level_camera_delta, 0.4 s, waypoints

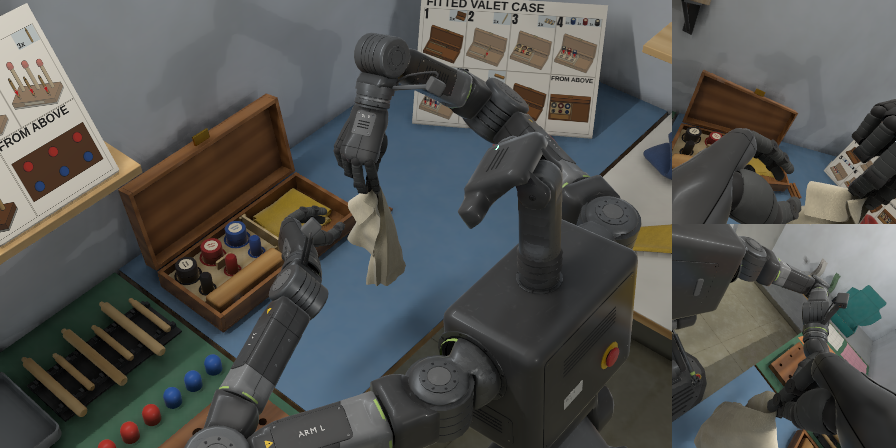R 5 1144 1288, 0 100 0, -39 0 -92, 0, tips 14 48 124, 26 47 125, 7 51 128, -10 43 56, -22 41 51. L -69 1194 1253, 61 34 72, 76 1 -65, 26, tips 15 -26 124, 23 -67 126, 6 -68 125, -10 -40 66, -22 -39 60. Base. Camera 1496, -3 69 72, 100 5 0

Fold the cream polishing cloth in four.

R500499500500500500501t505527486i493487494m497482489r500500500l501499501 L507495499501482498501t500500500m500500500l501500500 B500500500
